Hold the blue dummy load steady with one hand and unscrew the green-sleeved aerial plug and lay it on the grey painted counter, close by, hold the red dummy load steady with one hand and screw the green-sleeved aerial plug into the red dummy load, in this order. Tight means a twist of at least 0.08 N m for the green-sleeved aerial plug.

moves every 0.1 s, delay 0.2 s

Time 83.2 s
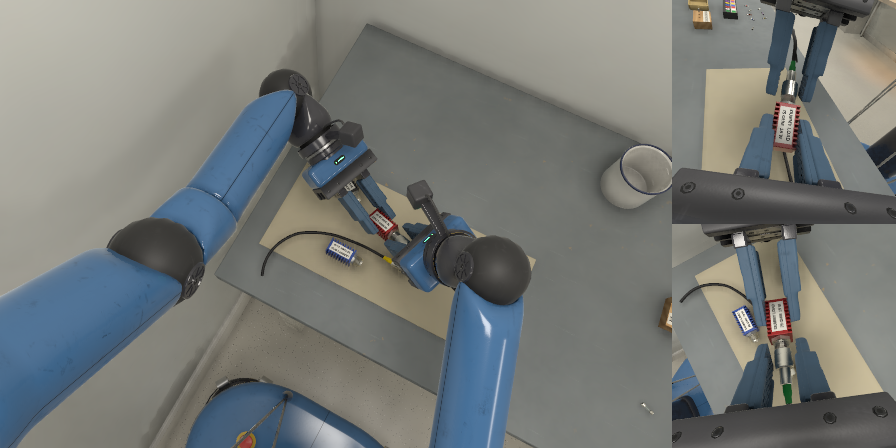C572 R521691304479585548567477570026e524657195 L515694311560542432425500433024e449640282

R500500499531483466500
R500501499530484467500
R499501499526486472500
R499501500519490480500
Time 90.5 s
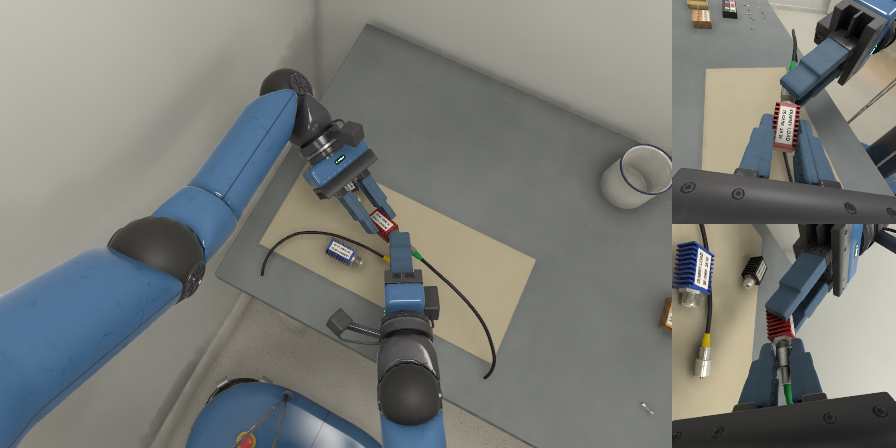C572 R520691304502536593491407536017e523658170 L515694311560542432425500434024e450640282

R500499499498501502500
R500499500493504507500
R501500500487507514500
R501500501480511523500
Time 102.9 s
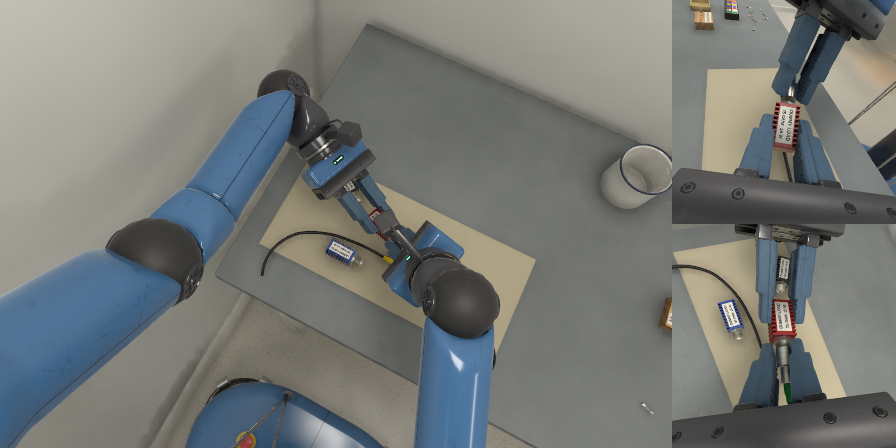C572 R520691304471586541572491569017e525657200 L514694311561542433426500433024e449640282

R500500500468518535500
R500500501468518535500
R500499501468518535500
R500499501469518534500
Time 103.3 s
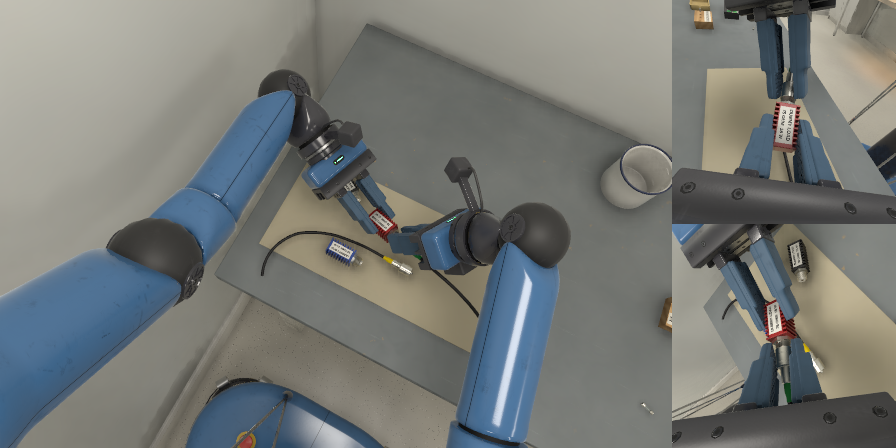C572 R520691304437576516574552542017e534650218 L514694311561542433426500433024e449640282

R500499501470517533500
R501499501473516530500
R501499501480512521500
R500500501488507512500
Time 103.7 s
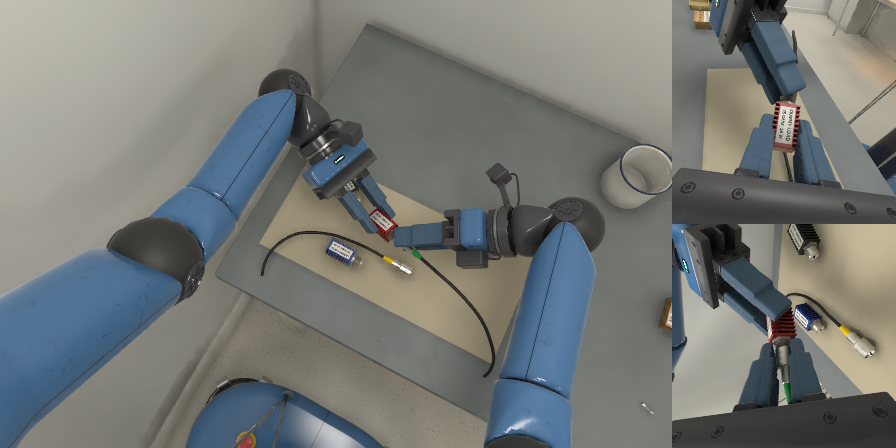C572 R520691304409541508541591493017e544641230 L515694311561542433426500433024e449640282

R500500501494504505500
hold
hold
R500500501500500499510
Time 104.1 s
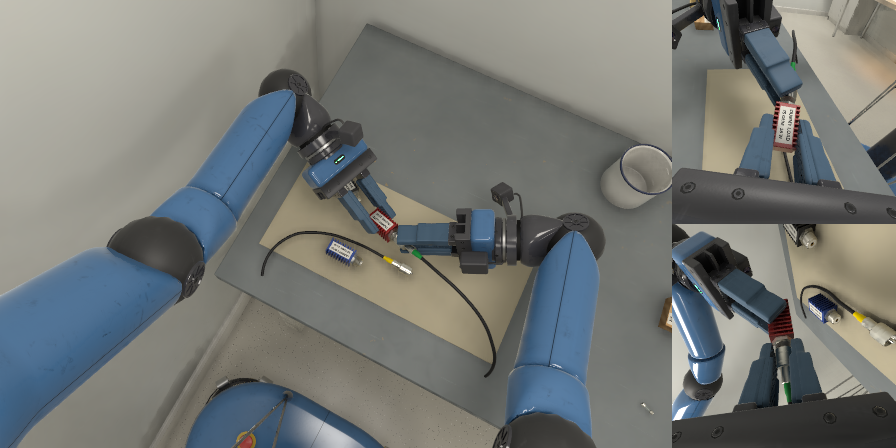C572 R520691304405531510528594480017e546638233 L515694311561542432426500433024e449640282

R500500501500500499509
L500500499
hold
hold
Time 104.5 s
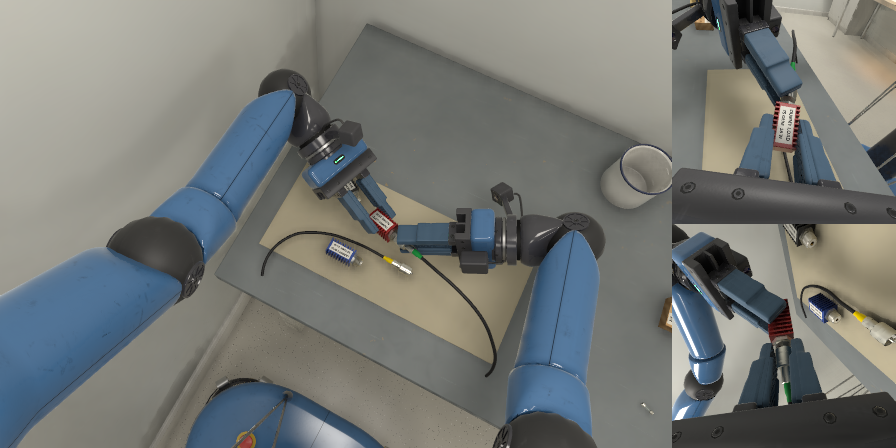C572 R520691305405531510529594480025e546638233 L515694311561542432426500433024e449640282

hold
R500500499502500498500
R500500499505498494500
R500500499510494489500
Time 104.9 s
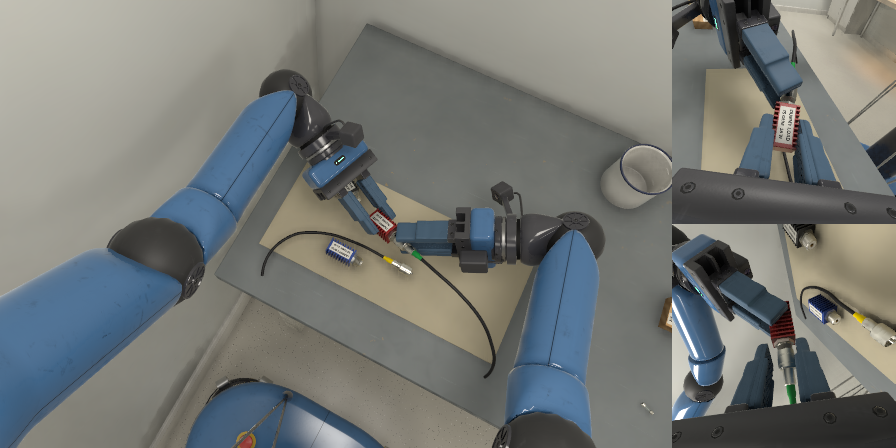C572 R520691305406532510530593481026e546639233 L515694311560542432425500433024e450640282

R500500499518490480500
R499500500525487472500
R499500500528484468500
R499499500530483466500
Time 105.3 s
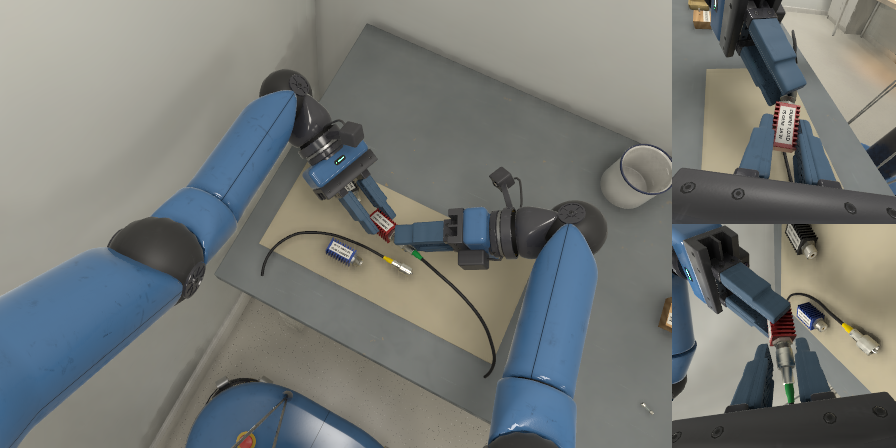C572 R521691305417556509556582510026e540645226 L515694311560542432425500433024e450640282

R499499499531483465500
R500500499531483465500
R500500500531483465500
R500499500531483465500
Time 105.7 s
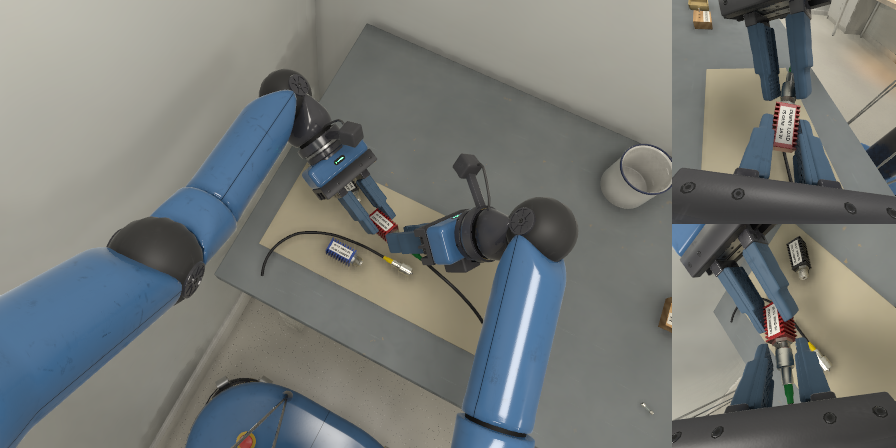C572 R520691304452584525578528555026e530652213 L515694311560542432425500433024e449640282

R500499500531483465500
R500500500531483465500
R500500500531483466500
R500500500531483466500
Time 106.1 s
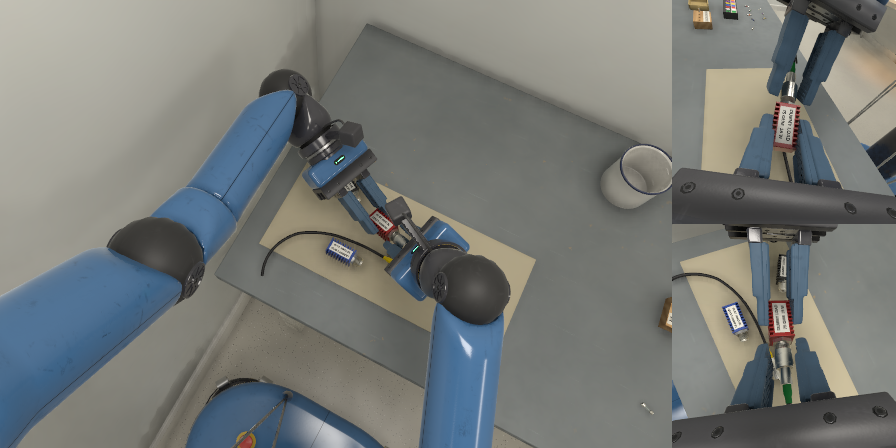C572 R520691305487581557557459571026e523658192 L515694311560542432425500433024e449640282

R500500500531484466500
R500501499529485469500
R499501499522488476500
R499502499514492484500
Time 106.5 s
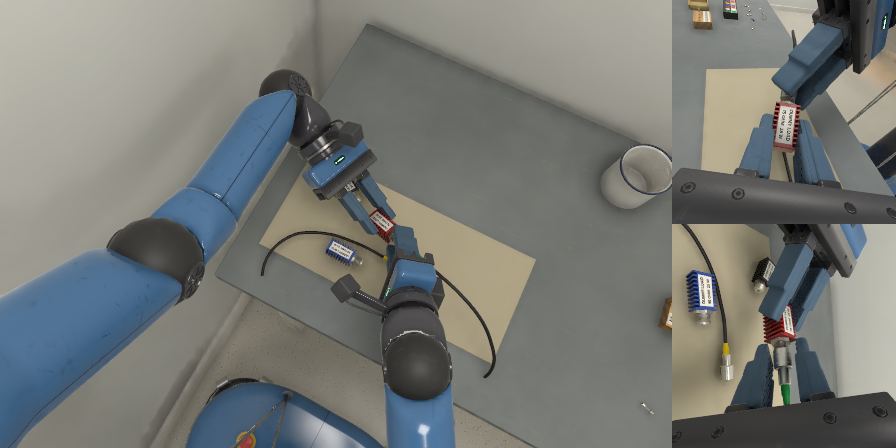C572 R520691305502549587507413549026e523658174 L515694311560542432426500433024e450640282

R500501500507496493500
hold
R501501500501500500500
hold
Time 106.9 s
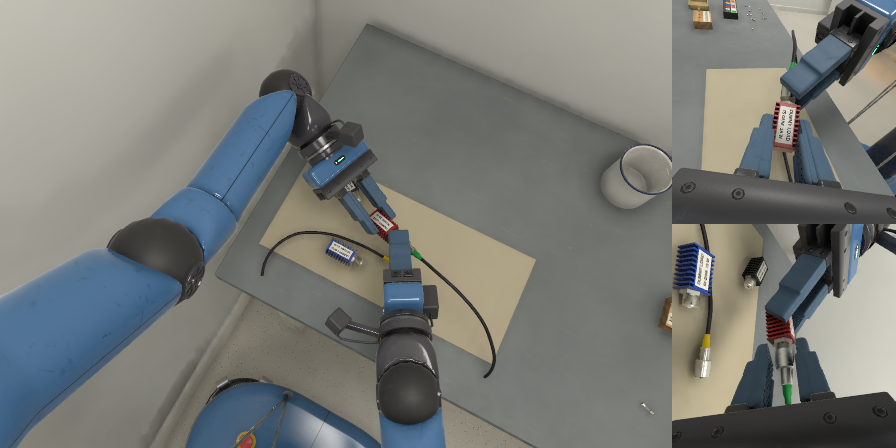C572 R520691304502537593491408537026e523658171 L515694311560542432426500433024e449640282

hold
R500499500499500500474
hold
hold
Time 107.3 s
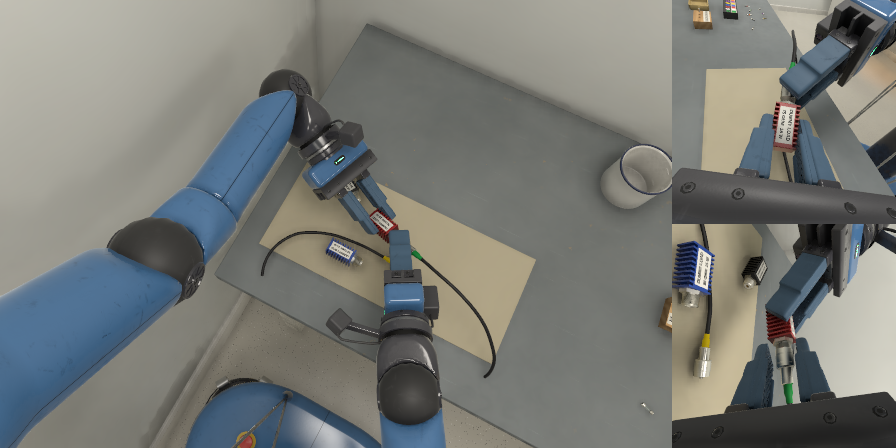C572 R520691304502537593490408537026e523658171 L515694311560542432426500433024e449640282

hold
hold
hold
R500500500500501501500
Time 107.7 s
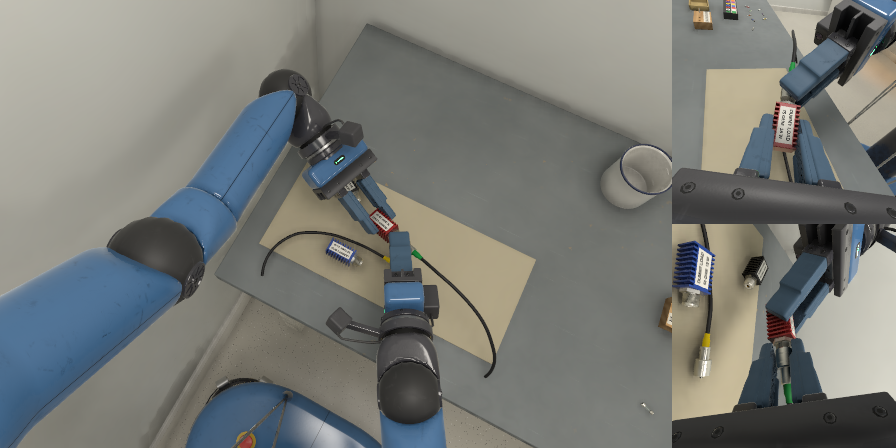C572 R520691304502537593490408537017e523658171 L515694311561542432426500433024e449640282

R500500500496503506500
R500500500490506512500
R500499501482510521500
R500500501475514529500
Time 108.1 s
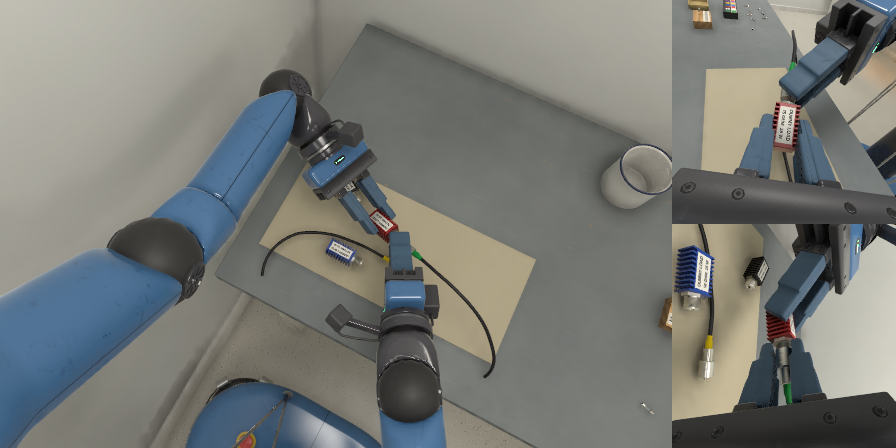C572 R520691304502544590501410544017e523658172 L515694311561542432426500433024e449640282

R500500501471517533500
R500500501469517535500
R500500501469517536500
R500500500469518535500
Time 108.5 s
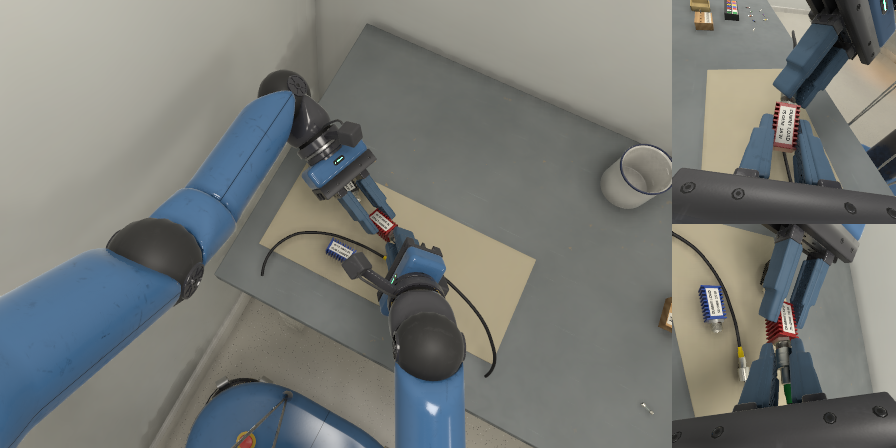C572 R520691305487580559555456571017e523658188 L514694311561542433426500433024e449640282

R500500500469518535500
R500500500469518536500
R500500500469518535500
R500499500468518535500
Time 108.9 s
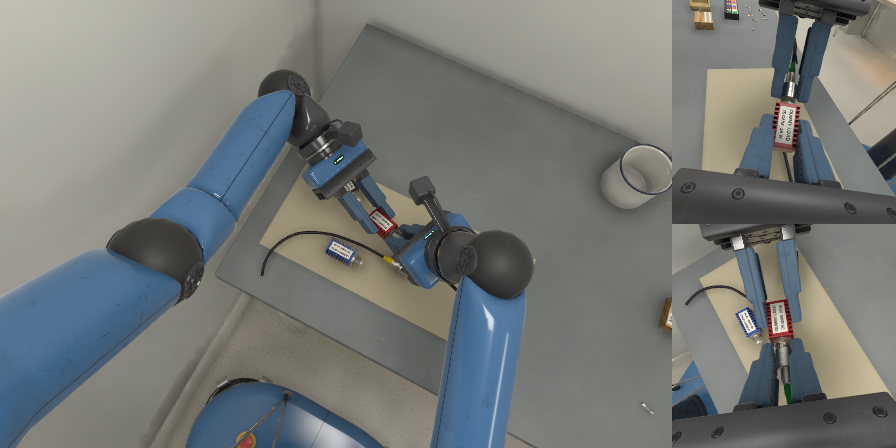C572 R520691305453584526578526557017e529654210 L514694311561542433426500433024e449640282

R500499501468518535500
R500499501469518534500
R500500500470517532500
R501500500473516530500
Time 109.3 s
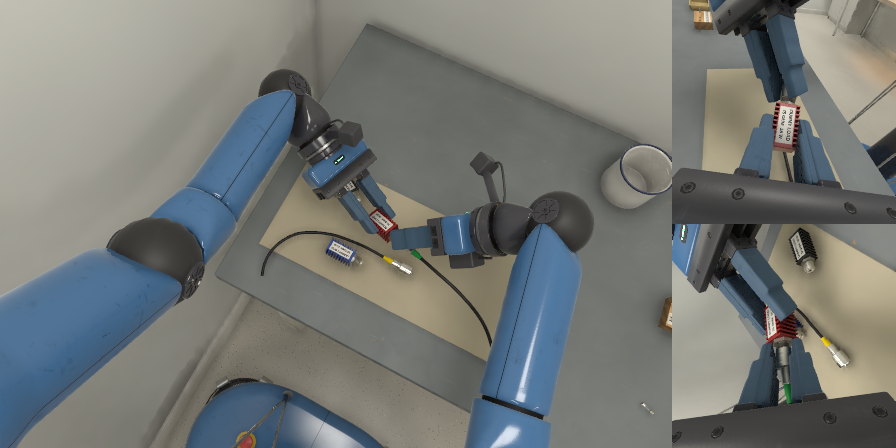C572 R520691305421561509561577518017e539646225 L515694311561542432426500433024e449640282

R501500500480512522500
R500500500487507513500
R500499501493504506500
hold
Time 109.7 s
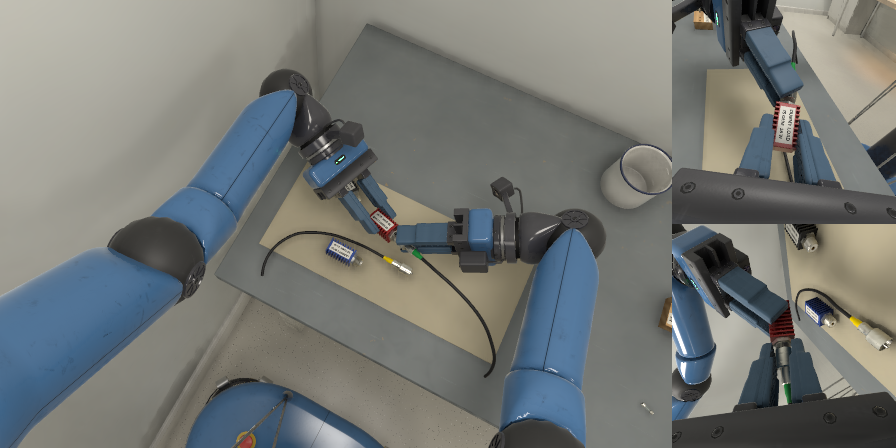C572 R520691305405531509529594481017e546638233 L515694311561542432426500433024e450640282

hold
hold
R500500500501500499510
R500500500501500499509
hold
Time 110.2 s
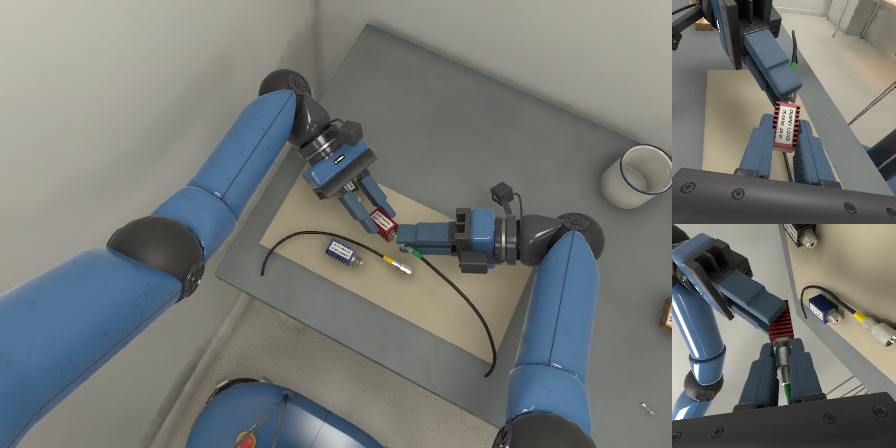C572 R520691305405531510529594480017e546638233 L515694311561542432426500433024e449640282

hold
hold
hold
R500501499502499497500
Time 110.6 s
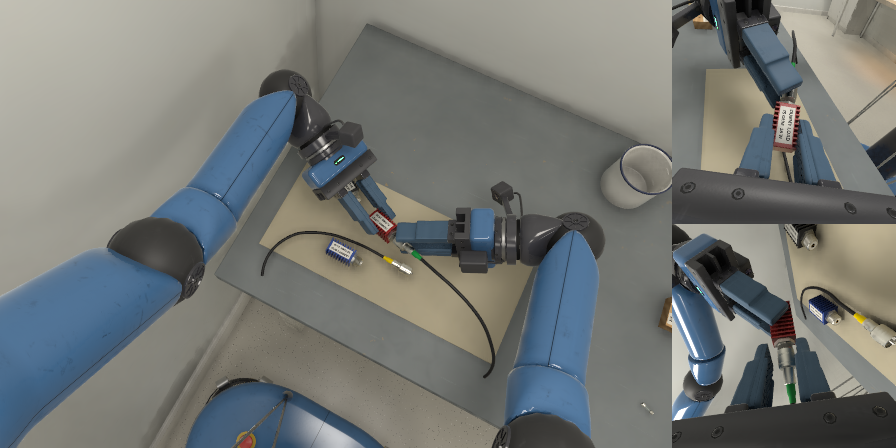C572 R520691305406531510529594481026e546638233 L515694311560542432425500433024e449640282

R500501500506497493500
R500501499513493485500
R500500499520488477500
R499499499526485470500
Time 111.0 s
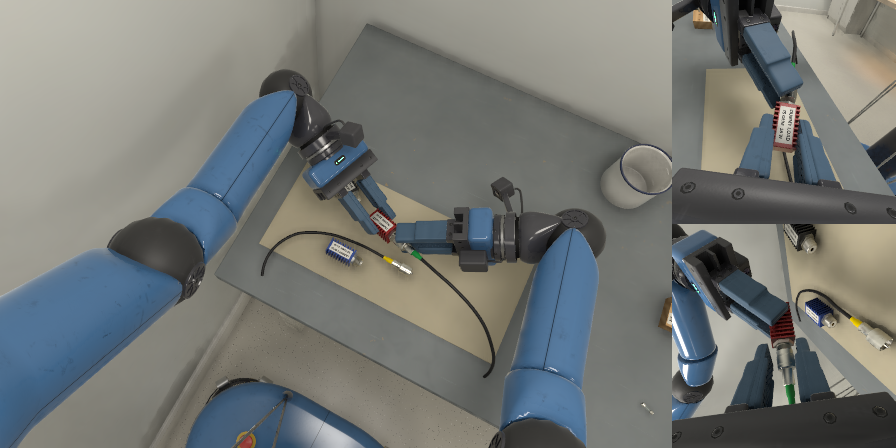C572 R521692305411546508545589497026e544641230 L515694311560542432425500433024e449640282

R499500499529484467500
R499500499531483466500
R499499500532483465500
R499499500531483465500
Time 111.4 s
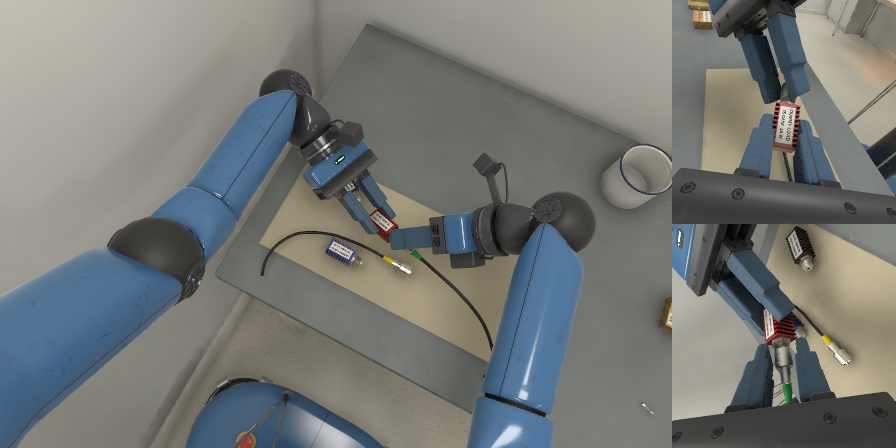C572 R520692305436575515574555539026e534649219 L515694311560542432425500433024e449640282

R500499500531483465500
R500500500531483465500
R500500500531483465500
R500500500532483465500
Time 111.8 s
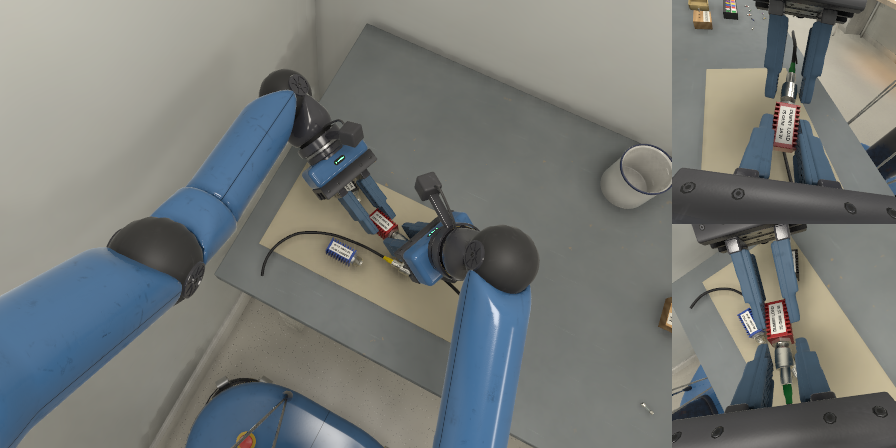C572 R520691305478585548567478571026e525656201 L515694311560542432425500433024e450640282

R500500500532483465500
R500500500531483466500
R500500500530484467500
R500501499526486471500
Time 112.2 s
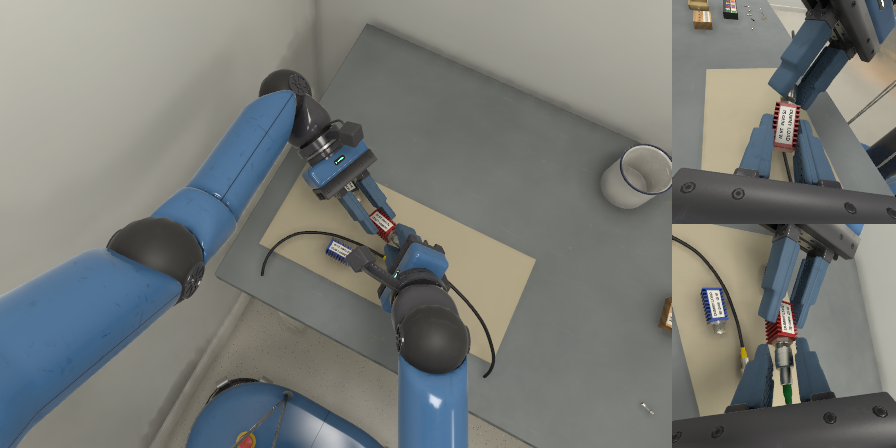C572 R520691305499564577528426561026e523659180 L515694311560542432426500433024e449640282

R499501499519490480500
R500501500512494488500
R500501500
hold
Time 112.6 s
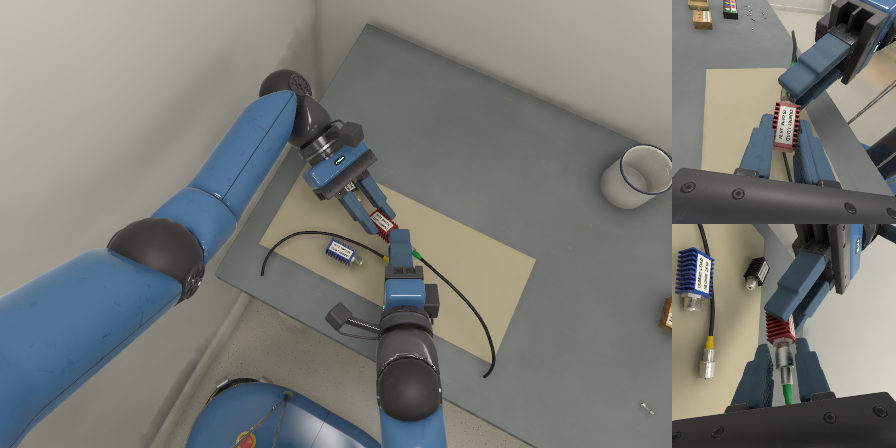C572 R520691304502538593491408538026e523658171 L515694311560542432426500433024e449640282

hold
R500500500500500500474
hold
hold
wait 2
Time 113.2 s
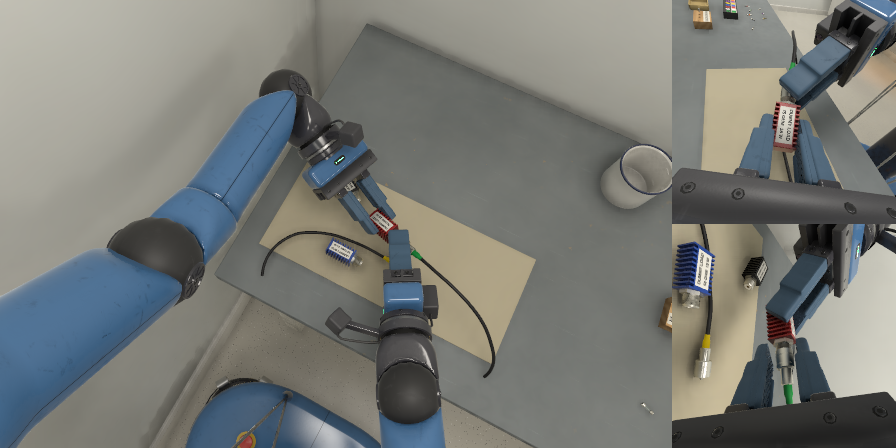C572 R520691305502537593490407537020e523658171 L515694311560542432426500433024e449640282

hold
R500500499498501503500
R500500500493504508500
R501500500486508515500
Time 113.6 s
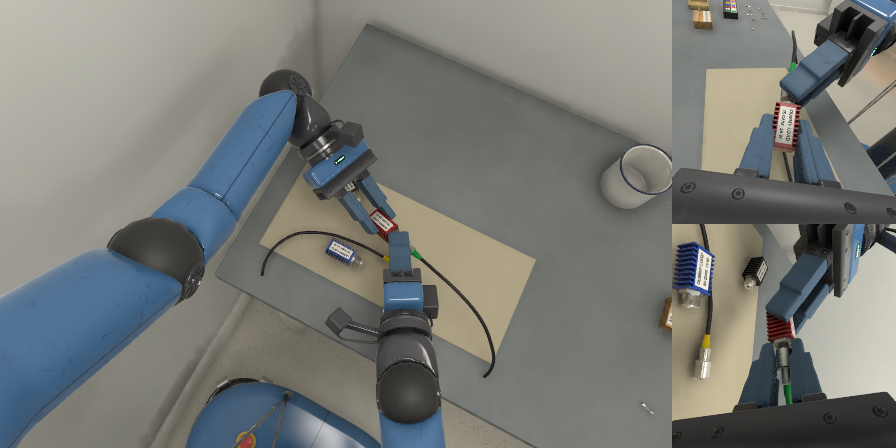C572 R520691305502538593492408538017e523658171 L515694311560542432426500433024e449640282

R501500500479512524500
R501500501473515531500
R500500501470517534500
R500500500469518535500
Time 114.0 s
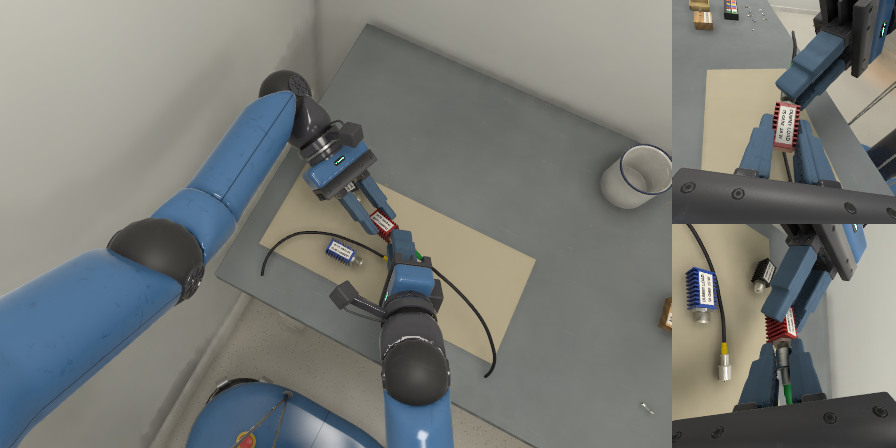C572 R520691305498564577529427562017e523659180 L515694311561542433426500433024e449640282

R500501500469518535500
R501500500468518536500
R501500500468518536500
R501500500468518535500
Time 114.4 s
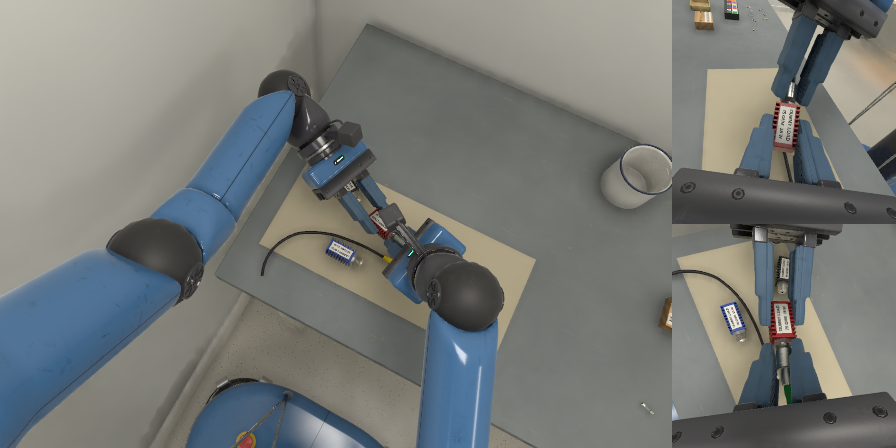C572 R520691305468586539574497568017e526656202 L515694311561542433426500433024e449640282

R500500500468518535500
R500500500468518535500 L500499499500501500500
R500499500469518534500
R501499500470517533500
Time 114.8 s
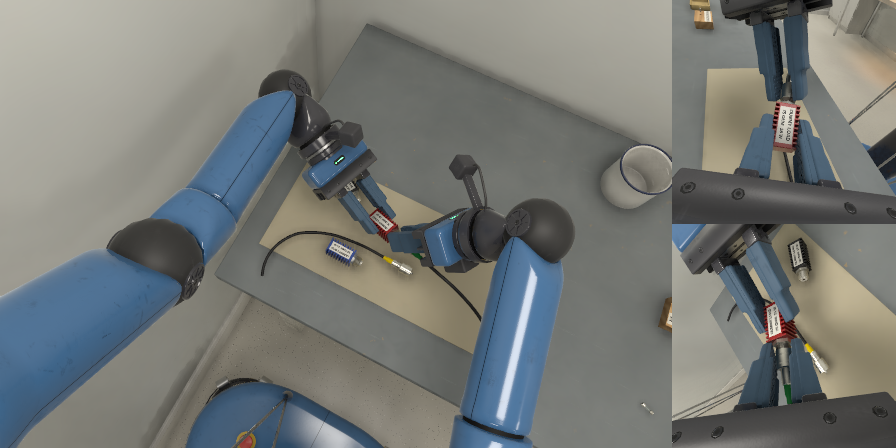C572 R520692305434574514573557538017e535649220 L515694311561542433426500433024e449640282

R501499500471516531500
R500499500475514526500
R500500501482510518500
R500500501489506511500
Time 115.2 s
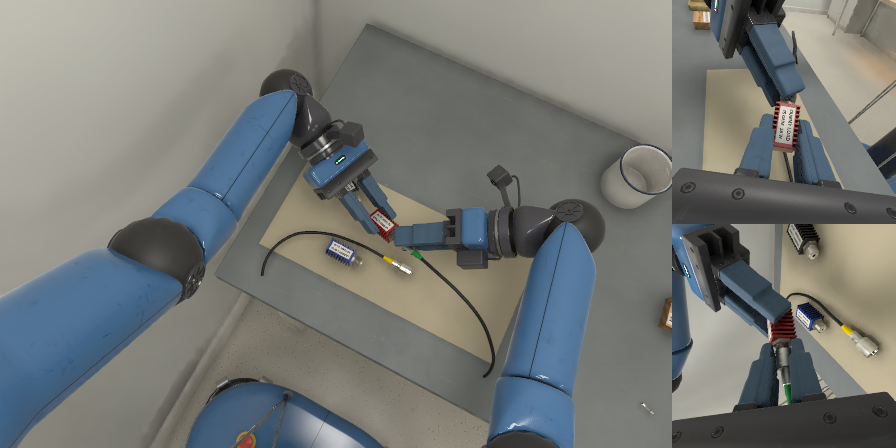C572 R520691305409540508539592491017e544640231 L515694311560542432425500434024e450640282

hold
L499500499
R500500500500501499500
hold
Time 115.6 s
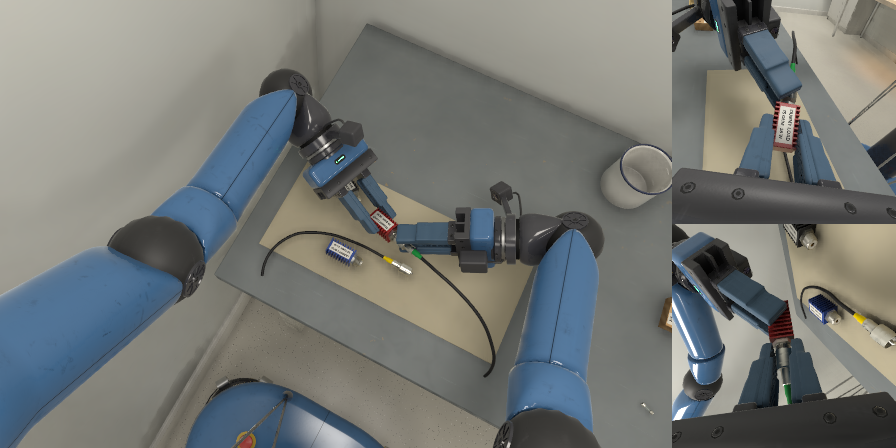C572 R520691305405531509529594480017e547637234 L515694311561542432425500433024e450640282

hold
R501500500500500499510
R501500500500500499509
hold
hold
